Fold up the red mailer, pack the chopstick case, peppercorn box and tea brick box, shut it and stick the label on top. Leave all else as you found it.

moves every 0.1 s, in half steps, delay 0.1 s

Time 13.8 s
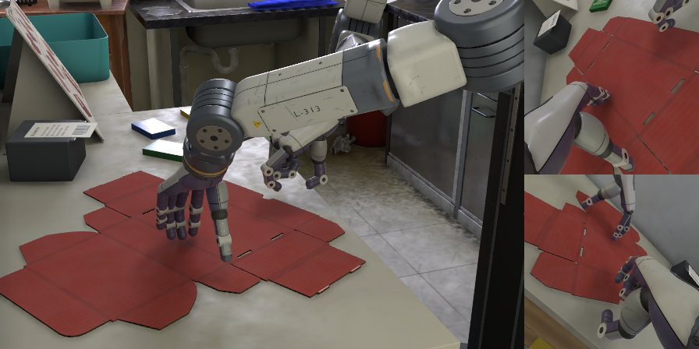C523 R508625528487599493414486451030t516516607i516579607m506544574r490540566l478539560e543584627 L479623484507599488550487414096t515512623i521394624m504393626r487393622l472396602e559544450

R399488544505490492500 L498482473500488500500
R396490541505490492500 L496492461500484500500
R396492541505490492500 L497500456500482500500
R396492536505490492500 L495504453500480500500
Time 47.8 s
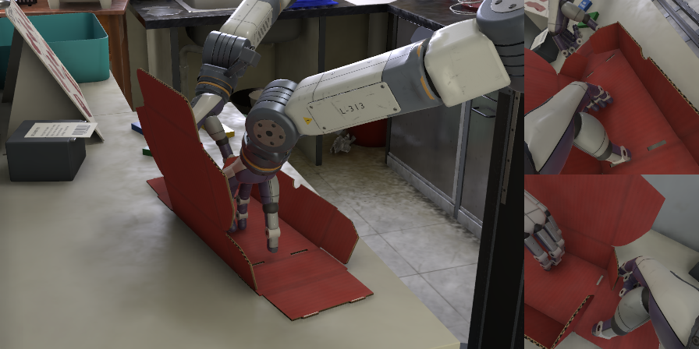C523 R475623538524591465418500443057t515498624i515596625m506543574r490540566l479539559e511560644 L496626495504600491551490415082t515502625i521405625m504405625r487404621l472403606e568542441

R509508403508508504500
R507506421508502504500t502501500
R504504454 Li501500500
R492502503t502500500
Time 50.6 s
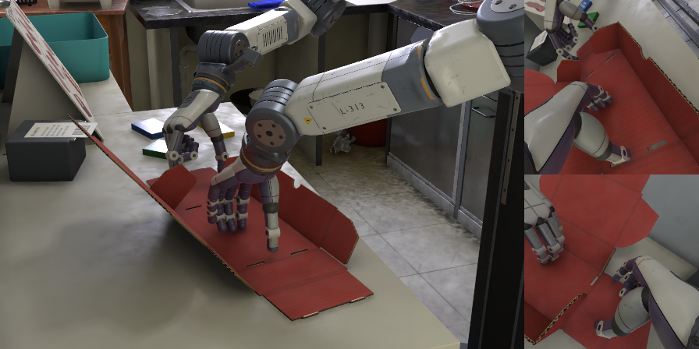C523 R473621539518594469423494437047t515503624i515587622m506543574r490540566l479539559e524571641 L496626495503600491551491415082t515502625i521405625m504405625r487404621l472403606e568542441

R473502536499446522500t500512497i501491498m500500498r500500498l500500498e456450525 Lm498484500
R473504536499446522500t500502495i500499496m500500501r500500501l501500500
R475504535499446522500t500505496i501493495m500500499r500500499l500500499 Lm498484500
R475502535499446522500t501510494i502491496m500500497r500501498l500501498
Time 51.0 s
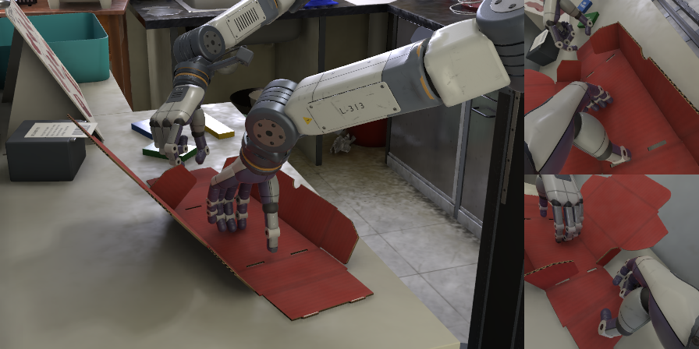C523 R468622548513596476458483411025t515519612i516575612m506543573r490540565l479539558e515561647 L496626495504600491551490415082t515502625i521405625m504405625r487404621l472403606e568542441

R474502533499446522500t500500497i500500498m500501500r500500501l500500501
R477510530501444519500t500494499i499506499m500500502
R480518522504442516500r500500502l500500502 Lm499483500
R486532514509442512500m500500501
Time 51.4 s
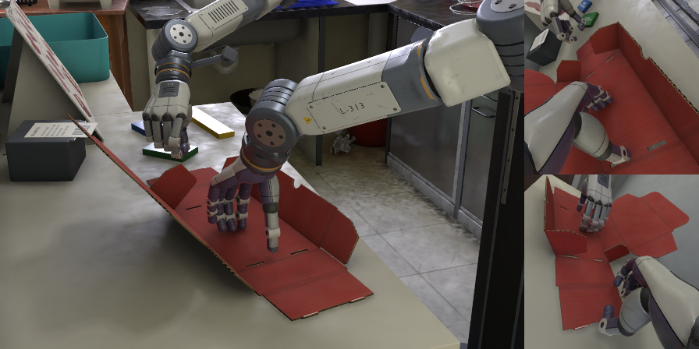C523 R464622554507597479491479403020t516523607i517572608m506544572r490540565l479539558e511559645 L496626495504600491551490415082t515502625i521405625m504405625r487404621l472403606e568542441

R491538505513446506500
R494530502510464503500
hold
hold
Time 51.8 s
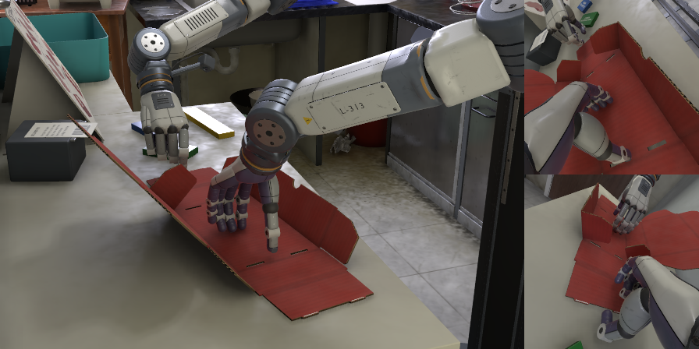C523 R462628557507599487531485406031t516515607i516578608m506544574r490540566l478539560e506560635 L496626495504600491551491415082t515502625i521405625m504405625r487404621l472403606e568542441

Lm498483500
hold
R498514494504500499500
R500530489507500502500
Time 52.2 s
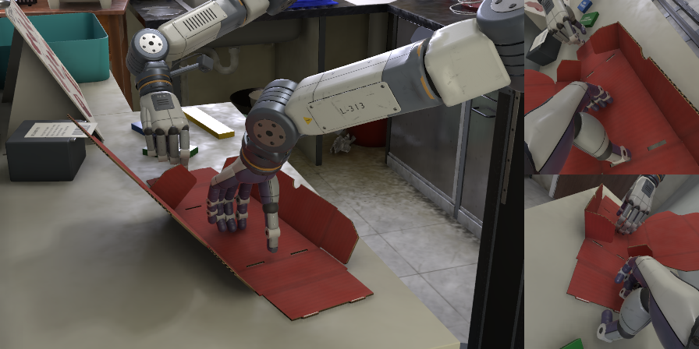C523 R462628557507599487532486406031t516515607i516578608m506544574r490540566l478539560e505560635 L496626495504600491551490415082t515502625i521405625m504405625r487404621l472403606e568542441

R505534483507500502500
R505522483
R505510483
R505508485500500500500
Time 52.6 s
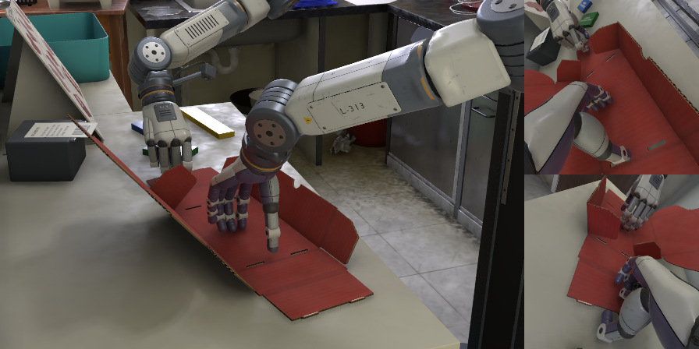C523 R463632555505599491532490406031t516515607i516578608m506544574r490540566l478539560e505562632 L496626495504600491551490415082t515502625i521405625m504404625r487404621l472403606e568542441

R504506488492500496500
R502502493479500489500
R499498498467500480500t500502499
R497494499461500476500 Lm498483499
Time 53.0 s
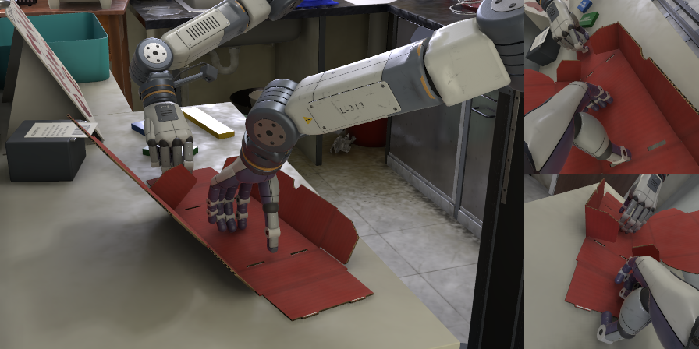C523 R464631553507599486532485406033t515514608i516578608m506544574r490540566l478539560e506563632 L496626495504600491551490415082t515502625i521405625m504405625r487404621l472403606e568542441

R497486499460500479500t501503499
R499474496463500480500
R501464491464502483500
R505458483466504489500t501503499
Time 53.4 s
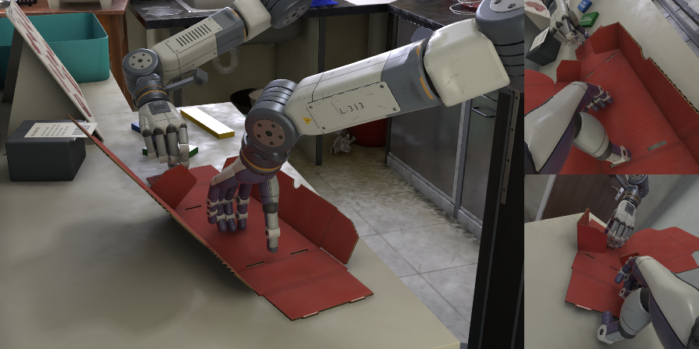C523 R464627554521590462528458414032t515514608i516578608m506544574r490540566l478539560e508566629 L496626495504600491551490415082t515502625i521405625m504405625r487404621l472403606e568542441

R511458477466506494500t501504499e521512511
R514460469466508495500
R517468464468508495500 Li501499500m499482500
R517478460475508496500t501502499
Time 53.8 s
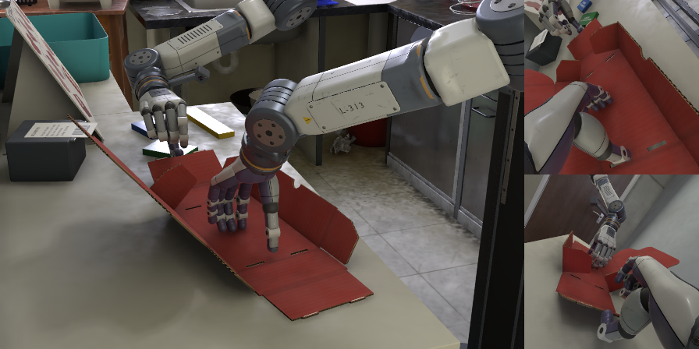C523 R465617551523579443522439424030t516516607i516578608m506544574r490540566l478539560e511567631 L496626495504600491551490415082t515502625i520405625m504405625r487404621l472403606e568542441

R516492462482508498500t501500500
R512510470487508500500
R510510475494506502500t500497501
R510490471499502503500t499494501
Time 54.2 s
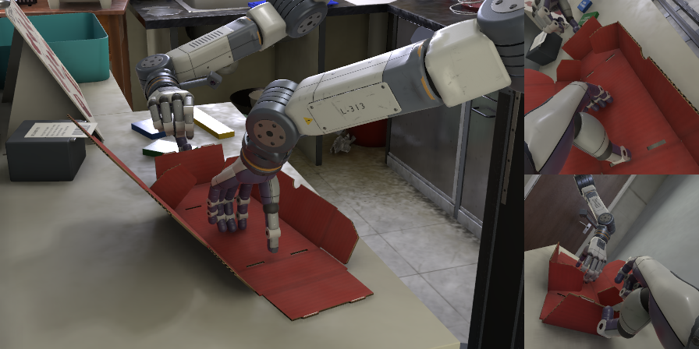C523 R468613544520571432518429432025t517521605i516578608m506544574r490540566l478539560e516571631 L496626495504600491551490415083t515502625i521404625m504404625r487404621l472403606e568542441

R514460463503500503500 Li500501500
R519452454506500504500t499498500
R526456443508500505500
R531466435507496508500t500499500e492494501 Lm498484500
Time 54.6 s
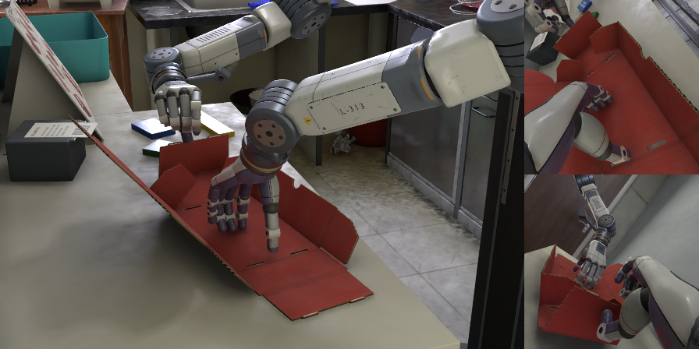C523 R472608538517572433519431430031t516515607i516578608m506544574r490540566l478539560e517571633 L496626495504600491551490415083t515502625i521404625m504404625r487404621l472403606e568542440

R534478430505494509500e489498487
R537490428501490508500e490506474
R520490461
R482478521499502498500
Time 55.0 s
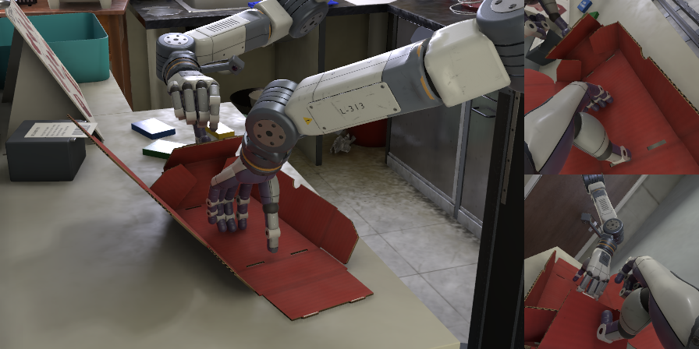C523 R478603526515576437525435428032t516515607i516578608m506544574r490540566l478539560e516571630 L496626495504600491551490415083t515502625i521405625m504404625r487404621l472403606e568542441

R461452551505512492500
R469422533513520489500
R485422506514520491500t500501500 Li499500500m499485501
R492454496
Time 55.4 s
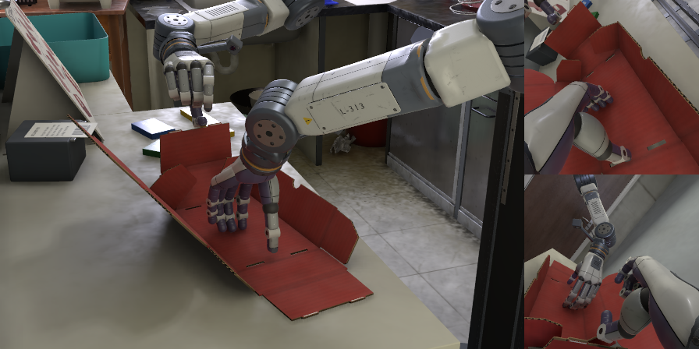C523 R476593529514578439519437424032t516515607i516578608m506544574r490540566l478539560e514567637 L496626495504600491551490415082t515502625i521405625m504405625r487404621l472403606e568542440

R495490498503504497500
hold
R496504500 Li501500500
hold
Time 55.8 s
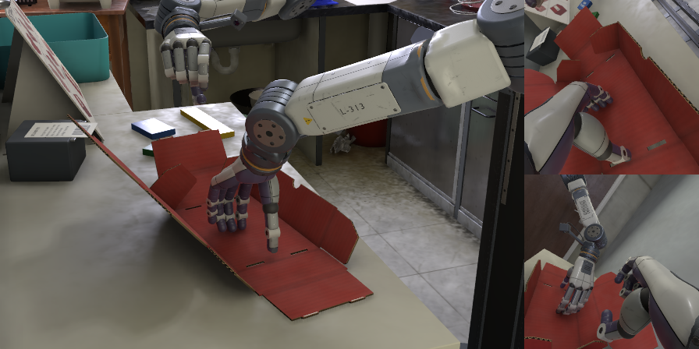C523 R476587529513580441514440421031t516516607i516578608m506544574r490540566l478539560e512563640 L496626495504600491551491415082t515502625i520405625m504405625r487404621l472403606e568542440

hold
Rt501498504i500503505m500500504
Rt502491512i502512514m499505523
Rt500482516i503521516m498528544 Lm498484500
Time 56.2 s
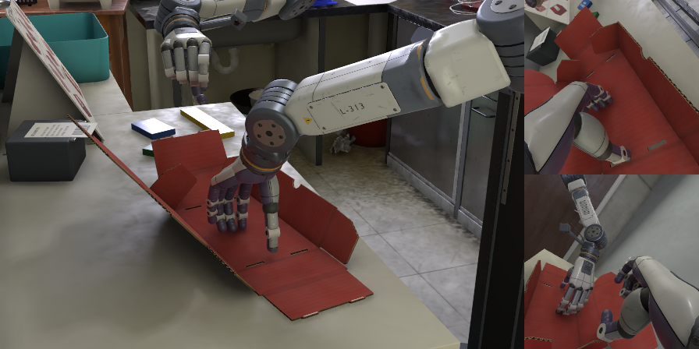C523 R476587529513580441514440421031t516515607i516578608m506544574r490540566l478539560e512564640 L496626495504600491551491415082t515502625i521405625m504405625r487404621l472403606e568542441

Rt497477511i505522510m498551544
Rt499482504i505511503m500551527
Rt500490500i505504500m503537508
Rt500495500i503502500m502519501
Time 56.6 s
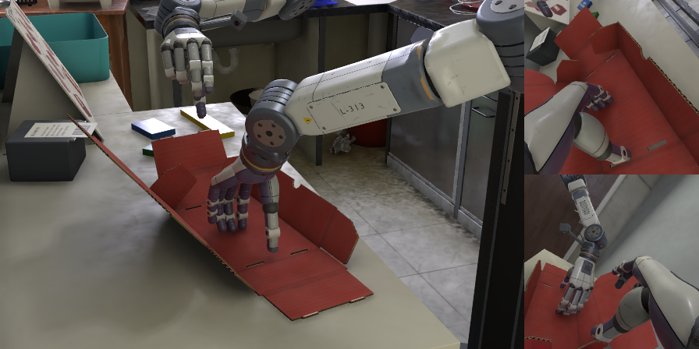C523 R476587529513580441514440421081t515495624i519603625m504579623r490540566l478539560e512564640 L496626495504600491551490415082t515502625i521405625m504405625r487404621l472403606e568542440

Rt499498500
hold
hold
R501512491510504498500t500508501i501495500m500495499 L503482497
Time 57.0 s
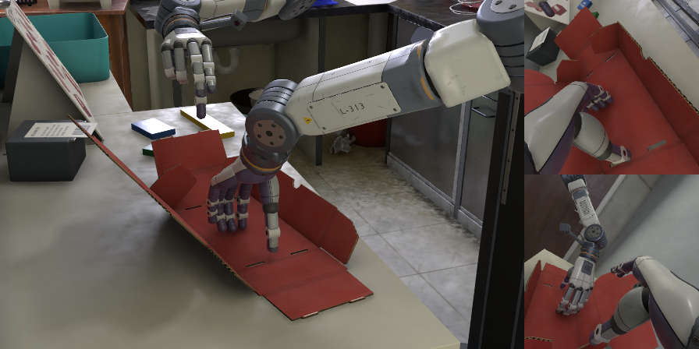C523 R476587529513580441514440421096t515488623i523604625m506606626r490540566l478539560e512564640 L496626495504600491551490415082t515502625i521405625m504405625r487404621l472403606e568542440

R508520482521506499500e480478503 L504442494495498491500
R514522475525508499500t500506501e472474500 L503418490498488494500m500496500
R520518478527508498500m500496500 L514426486504476499500m501510501
R523518476526508497500i500504498 L529452485511462500500m502513500e543472461
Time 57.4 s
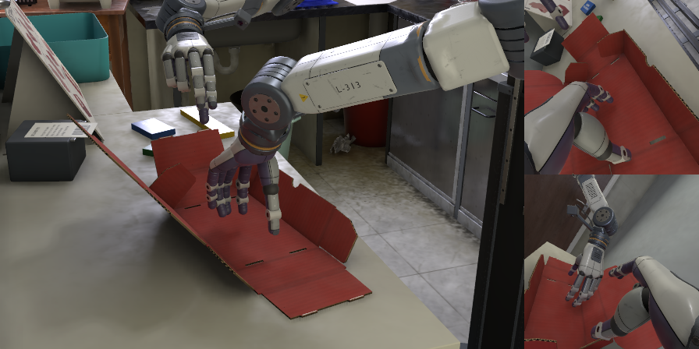C523 R477590527512586450511449415089t515495624i524596627m506602625r490540566l478539560e509560640 L496617494507599490553488416090t515502625i521405625m502390625r487404621l472403606e569536437

R521520475527508498500i500505498 L534472481515450501500m501511500
R519522476525508499500t500505501i500506498m500498500 L535488480517442500500m501506499
R517522477525508499500t500501500i500505498m500499500 L537494480520438501500
R517522477526508497500t500499500i500504498 L540496481520438501500
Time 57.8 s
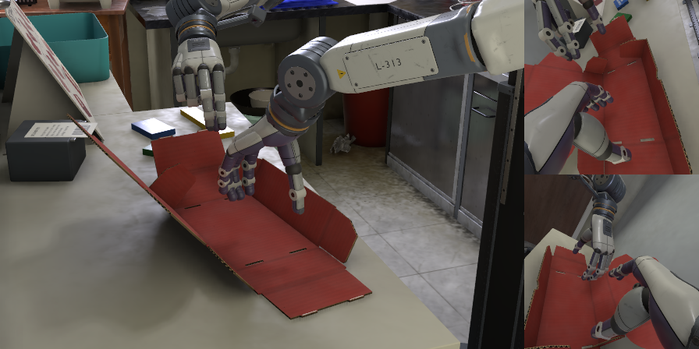C523 R481594523510594466505466406086t515496624i523596627m506598625r490540566l478539560e504558637 L503610491508600501577495436083t515502625i521405625m504403626r487404621l472403606e579533429

R520522478527508498500i500503498 L542496480520436501500
R519524476525506499500i501503498 L542496480520436501500
R517526477525506499500i501504498 L542496480518436502500
R515532477523508498500i501504498 L540496481518438502500
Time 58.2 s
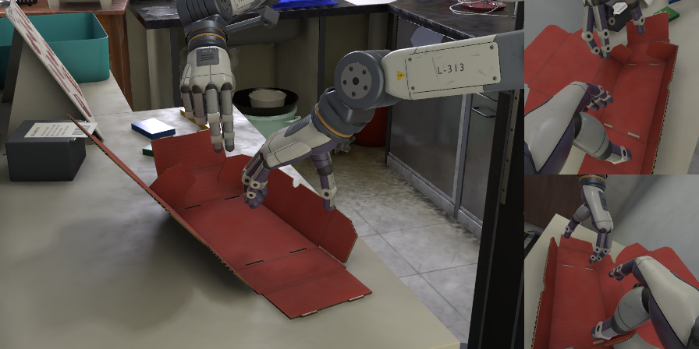C523 R485599519510598483500483401087t515495624i523595627m506598625r490540566l478539560e500558629 L511609487502599517597502475082t515502625i521405625m504405625r487404621l472403606e597538426

R514540480521508499500t500503500i500508498m500499500 L540498481518438502500
R511560483516504498500t500508501i500505498m500497500r500500498l501500499 L541498483520438501500
R508580486513502500500t500513502i500501500m500494501r500500497l501500497 L541498483520438503500
R504598492t500497499i500499499m500501500r500500501l501500500 L539500484518440504500e559524516
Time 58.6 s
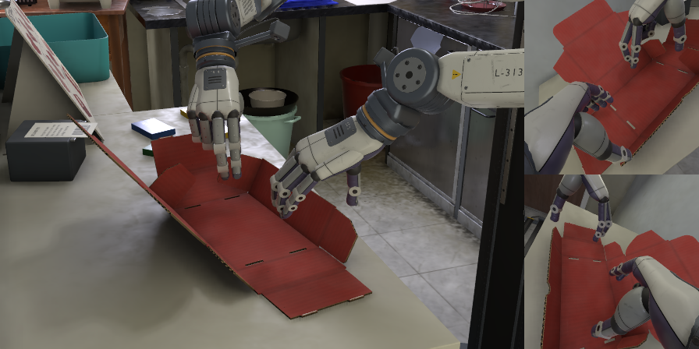C523 R488607515511599497495497400086t515498625i524600626m506597625r490540566l478539559e499561620 L519608484491596528598504519082t515502625i521405625m504405625r487404621l472403606e613545427

R500602494t500494499i500499499r500500502 L537508484516442503500e549522516
R499588496i500499499l500500502 L529524485513450501500
R499564498i500502498 L518544485511462500500
R500534500i500503498 L503572486506478500500
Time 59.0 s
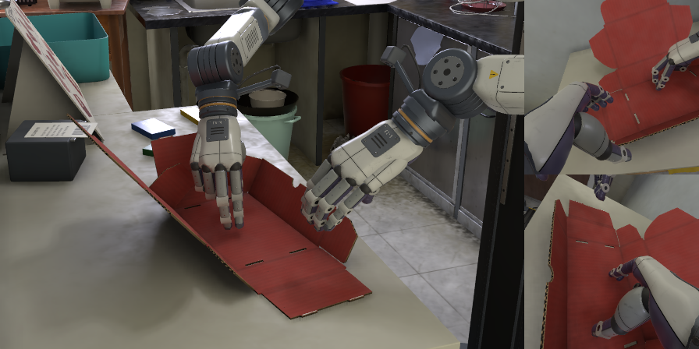C523 R488625514511599500495501400084t515497625i523595627m506597625r490540566l479539559e503566616 L525608481478592532585502552082t515502625i521405625m504405625r487404621l472403606e624550431

Ri501504498m500503502 L491590486
Ri501505497 L488570490
Rt501500500i501506496m500504502
Ri500505496m500505502
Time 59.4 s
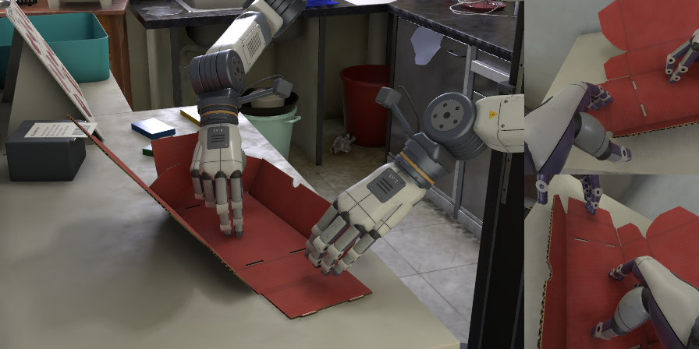C523 R488628513510600498495498400085t515495624i523594628m506595624r490540566l479539560e504567615 L525622479473591533578500563082t515502625i521405625m504405625r487404621l472403606e625557436

Ri500502499m499506502
Ri500500501m499507502
Ri500498502m499507502 L496502500502500499500
Rm499508502 L490502497
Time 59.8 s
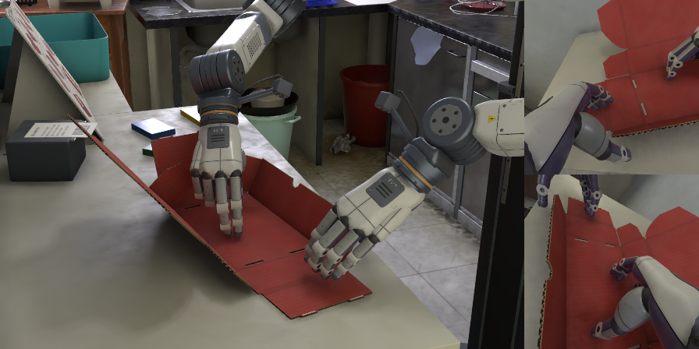C523 R488628513509600497495498400087t515496624i524600624m507595625r490540566l479539560e504567615 L525624479473591532578500563082t515502625i521405625m504405625r487404621l472403606e625557436

L472496489
Rm499509502 L451490478e466496494
Rm499509501 L435494473e453498494
Rm499510501 L427500476500502500500e446502499
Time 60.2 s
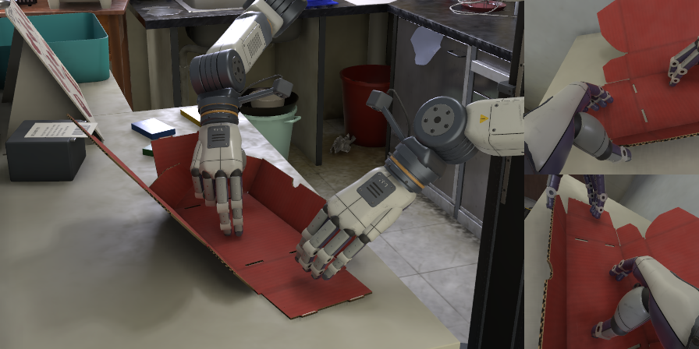C523 R488627513509600497495497400086t515496624i524598626m507596625r490540566l479539560e504567616 L522623478473590533578500563082t515502625i521405625m504405625r487404621l472403606e622557436

Rt500499501 L427502499500512500500t500499500
Rm498511501 L432500525500522500500
Rt500498500 L451502552499524498500
Rm499512500 L468506574497520499500t502498500
